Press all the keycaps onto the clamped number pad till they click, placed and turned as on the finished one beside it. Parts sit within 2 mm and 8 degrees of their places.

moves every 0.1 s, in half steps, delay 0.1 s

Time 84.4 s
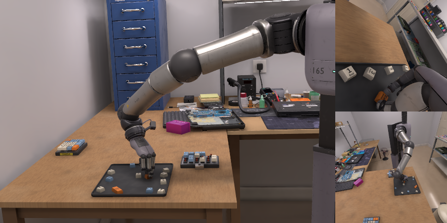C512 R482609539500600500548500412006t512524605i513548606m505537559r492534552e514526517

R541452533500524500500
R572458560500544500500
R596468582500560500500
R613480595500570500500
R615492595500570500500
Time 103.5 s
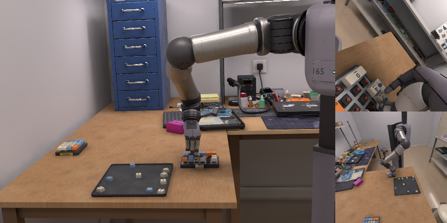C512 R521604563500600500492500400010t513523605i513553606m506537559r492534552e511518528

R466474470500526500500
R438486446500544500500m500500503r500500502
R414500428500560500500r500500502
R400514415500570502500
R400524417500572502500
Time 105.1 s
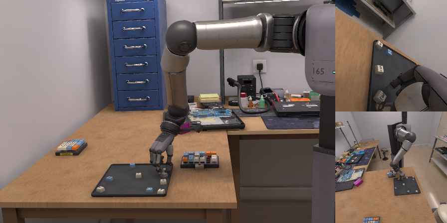C512 R494609542500600500433500426012t513523605i513556606m506537562r492534555e512507516

R502506498t499504500i500494500
Rt499504500i500494500
Rt500501500i500497500
Rt501503499i501495498m500500499r500500499
Rm500500498r500500498
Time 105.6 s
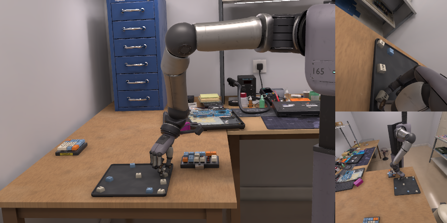C512 R494610542499600500433500426006t512525605i513551606m506537562r492534555e512508517

Rt501507498i501494498m500500497r500500497
Rt500506499
R502496498
R502484498
R504468501500502500500
R518456513500514500500
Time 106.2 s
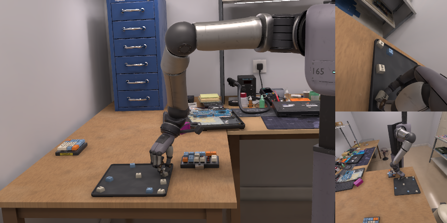C512 R494608542500600500433500426006t513526605i513550606m506537559r492534552e512507516

R538452530500528500500
R568458555500550500500
R591468575500568500500
R606482588500580500500
R610492588498584500500
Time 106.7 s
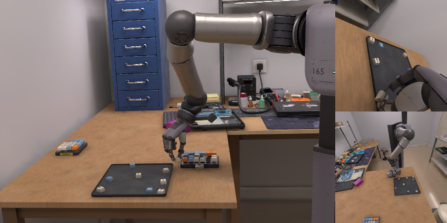C512 R506600552500600500413500451006t513526605i513550606m506537559r492534552e512500520

R611498590500584500500
R608500586500580500500
R586506568500564500500
R560514546500544500500
R533512523500524500500
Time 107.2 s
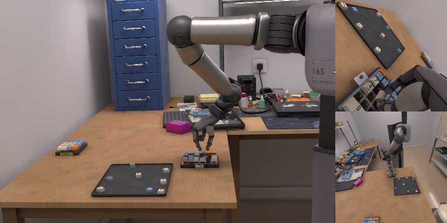C512 R529601570499600500400499507006t513526605i513550606m506537559r492534552e512503540

hold
hold
Rt501506498i500495499m500500499r500501499
hold
R500500500
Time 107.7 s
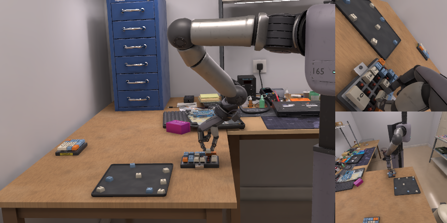C512 R531602572499600500401499515005t513526604i513550606m506537558r492535552e513505545

R498506498
R498514498500502498500
R500518498
R500518498
R500514498
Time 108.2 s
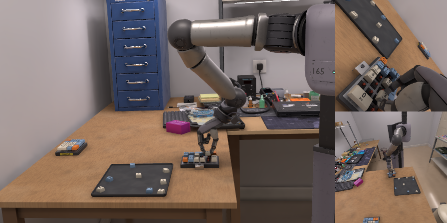C512 R531604572500600500401500515005t513526604i513550606m506537558r492535551e513506546

R500510498
R502504498
hold
hold
R500500498500498500500t500503500i500498500
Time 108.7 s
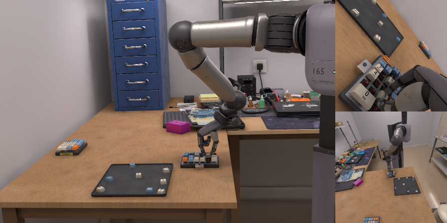C512 R531606572500600500401500515005t513526604i513550606m506537558r492535551e514507547

Rt500501500i500499500
R500498498t500499500i500501500
R500492498t500497500i500503500
R500482498t500496500i499504500
R496472497502498500500t500492500i499510499m500500501r500500501
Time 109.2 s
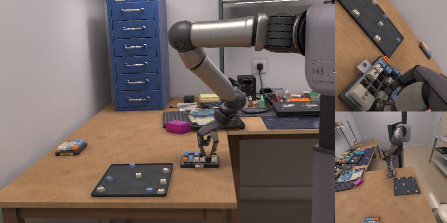C512 R531605572500600500401500515009t513523605i513552606m506537558r492535551e514507547

R478470497502496500500t500495500i500509499m500500502r500499502
R450472494500492500500i500506499r500499503
R410482490500488500500m499500502
R379492487500482500500m499500502r500500502
R357496485500478500500
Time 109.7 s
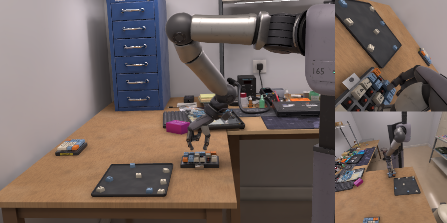C512 R521600571500600500400500509019t513518605i513561605m505537561r492534554e512501538

R351498485500478500500
R351500485502478500500m500500501
R351506485502478502500
R351516483500478502500
R357524485500480502500
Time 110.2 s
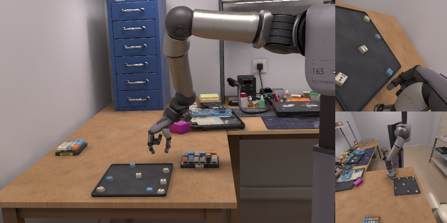C512 R484602568501600500401501490019t513518605i513561605m505537562r492534555e512498531

R386526488500484502500
R422524492502488502500
R460514496
hold
hold
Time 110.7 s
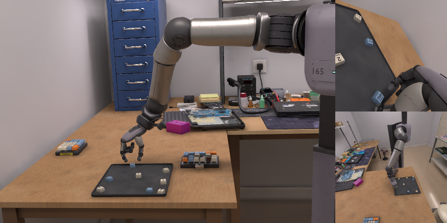C512 R467607567500600500402500482019t513518605i513561605m505537562r492534555e511504534

hold
R502510498t500505500i500496500
R502520498t500506500
R502522498t500506500i500496500
R502514498t500505500i500496500
Rt500505500i500496500
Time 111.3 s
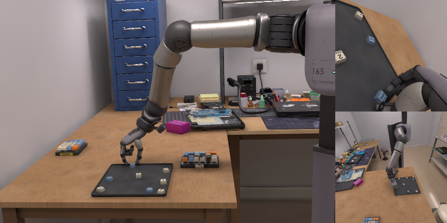C512 R467609567500600500402500482012t513523605i513558605m505537562r492534555e511507534

Rt500505500i500495500
Rt500505500i500495500
Rt500505500i501495500
Rt500504499i500497499m500500499
Rm500500498r500500498
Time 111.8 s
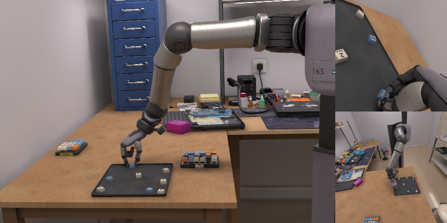C512 R467610567500600500402500482004t513528605i513553606m505537562r492534555e511507535

Rm500500497
R500496498r500500497
R500484498
R504468499500502500500
R516454501500516500500
R530450501500536500500e501452466
R552458502500564500500e504450448
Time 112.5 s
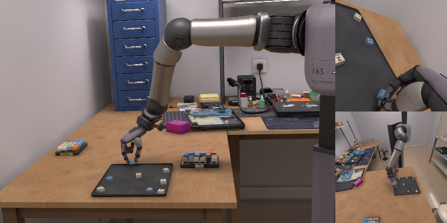C512 R468606567500600500401500484004t513528605i513554605m505537559r492534552e511503533

R573470501500588500500
R587482504500602500500
R590490504500606500500
R590496504500608500500
R590498504500608498500e516502422
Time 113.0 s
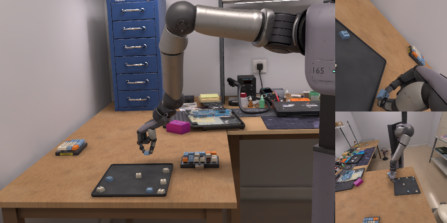C512 R485600567500600500415500553004t513528605i513554605m505537559r492534552e513494516

R590500504500608498500
R588500504500608500500
R588500504502608500500
R585500503500604500500
R568506503500582500500
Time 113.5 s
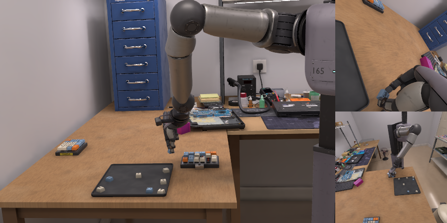C512 R502600568500600500474500597004t513528605i513554605m505537559r492534552e516495504

R546512501500558500500
R526512500500530500500
hold
hold
hold
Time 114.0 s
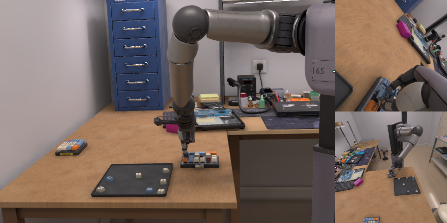C512 R512602568500600500516500599004t513528605i513554605m505537559r492534552e517499500

hold
R500504500500500498500
R500508500
R500510500
R500508500
hold
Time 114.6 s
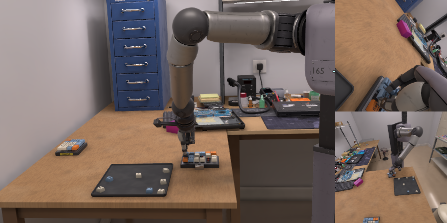C512 R512603568501600500516500599004t513528605i513554605m505537559r492534552e517500500

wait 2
Rt500502499m500500499
R502498498502498500500t500501500i500499500
R502496498t500499500i500501500m500500501
R502492498t500498500i500502500m500500501
R500480500t500497500i500504500
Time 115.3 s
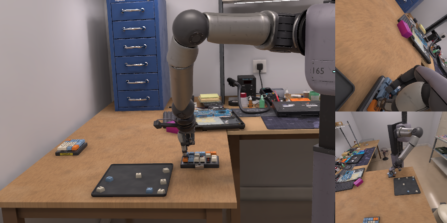C512 R512604568501600501515499599006t513528605i513554606m505537559r492534552e517501500

R498474498500496500500t500496500i500505500
R485480481500484500500t500491500i500506500m500500501r500500502
R468496461500468500500i500503500
R442516434500446500500t500495500m500500502r500500503
R422528415500430500500
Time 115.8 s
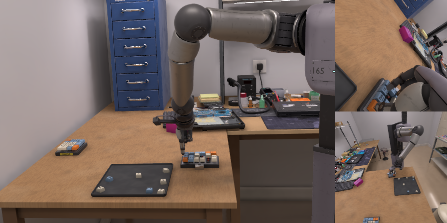C512 R509601566501600501507499600017t512519605i513561605m505537560r492534553e518498497

R430530420498434500500
R449526439498450500500m500500501
R475516468
R490508486500488502500
hold
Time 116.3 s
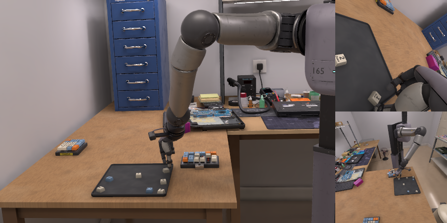C512 R496607552501600500465500594019t512518605i513561605m505537562r492534555e522502490

hold
hold
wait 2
R502496500
hold
hold
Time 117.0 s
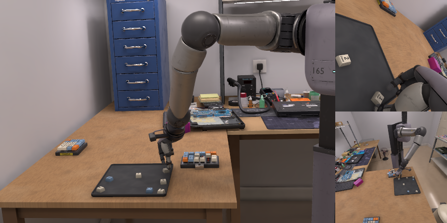C512 R496607551500600500465500593019t512518605i513561605m505537562r492534555e522503490

hold
R502510500t500506500i500495500
R502522500500498500500t500507500
R502524500t500507500i500494500
Rt500506500i500494500
R502506498t500506500i500494500
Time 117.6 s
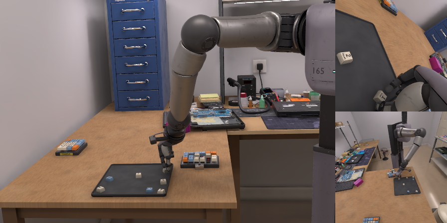C512 R496610552500600500464500593010t512524605i513556606m505537562r492534555e521505490

Rt500506500i500494500
Rt500503499i500497499
Rt501505498i501495498m500500498r500500499
Rm500500497r500500498
Rr500500497
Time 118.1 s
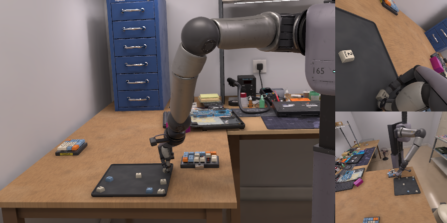C512 R496610551500600500464500593005t512527605i513552606m505537561r492534555e521506490

Rm500500498
R500496500
R500482500
R502468500500498500500
R510454502500482500500
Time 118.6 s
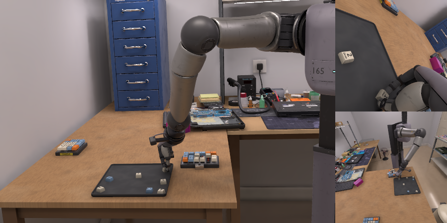C512 R495609552500600500464500593005t513527605i513552605m505537559r492534552e521505490

R519452505500462500500
R533458511500434500500e487456532
R542468515500412500500e482484538
R550482514498396500500e476518539
R553492512498392500500
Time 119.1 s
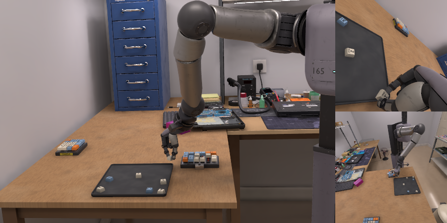C512 R501600554500600501428499570005t513527605i513552605m505537559r492534552e520496495

R553496512498390500500
R553498512498390500500
R553498512498390500500
R552498514498390500500e495610544
R552498514498390500500
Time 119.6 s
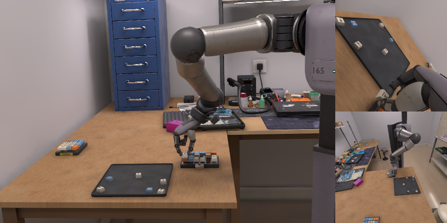C512 R513600557501600501400501492005t513527605i513552605m505537559r492534552e515511504

R552498514498390500500e504590549
R552498514498390500500e499556561
R552498516498390500500e489518567
R550498516498390500500e486494563
R548498516498394500500e488484553
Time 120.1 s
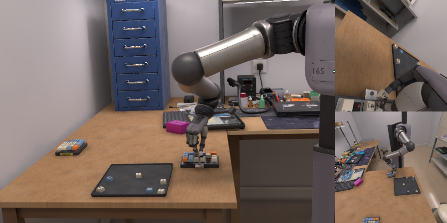C512 R525600561501600501447501415005t513527605i513552605m505537559r492534552e514527518

R541506510498414500500e490482535
R529512507498440500500e494488525
R516512502500466500500e496490514
Re499498506
hold
